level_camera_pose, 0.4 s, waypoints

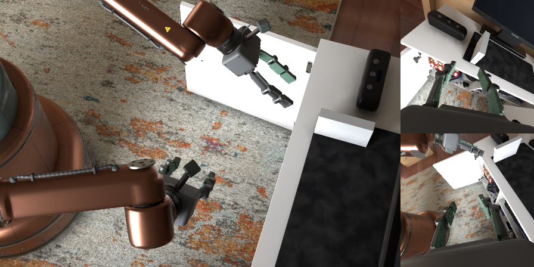R -48 1153 528, 23 71 66, 91 9 -40, 66. L 171 1245 789, 70 67 -24, -18 -16 -97, 66. Camera 1829, -2 88 47, 100 3 0
R488788382523571566591509460066 L543811447570567476482484403066

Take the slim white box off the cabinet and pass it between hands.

R489788383523571567595500468066 L548804439576559474467500405066
